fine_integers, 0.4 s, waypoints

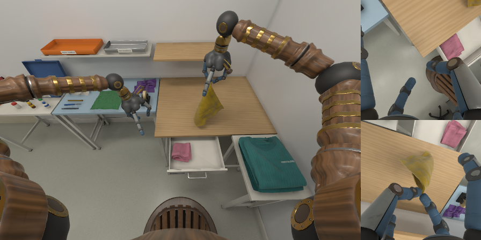R 754 -181 1195, 10 0 -99, 47 88 5, 0, tips 0 -11 175, 115 0 177, 0 9 173, -116 0 177. L 662 243 990, 5 -26 -97, 20 -94 26, 44, tips 0 32 179, 146 0 158, 0 -32 179, -146 0 157. Base. Head 0 52. Camera 113 0 1657, 61 0 -79, 0 -100 0
75446,-18137,119466,7336,29520,415,0,0,-1083,17453,11495,-3,17674,10,875,17346,-11551,-4,17727,66203,24322,98951,28627,2945,330,4384,0,3167,17909,14599,-11,15752,6,-3176,17907,-14635,-3,15730,0,0,0,-8,9091

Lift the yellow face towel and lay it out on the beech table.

74764,-16655,122659,8108,29146,524,0,0,782,16156,11571,-3,17670,-17,-1737,15243,-11514,-4,17743,66210,24346,98937,28628,2945,335,4394,0,3173,17907,14670,-12,15748,6,-3188,17903,-14549,-3,15756,0,1,-1,3,9090
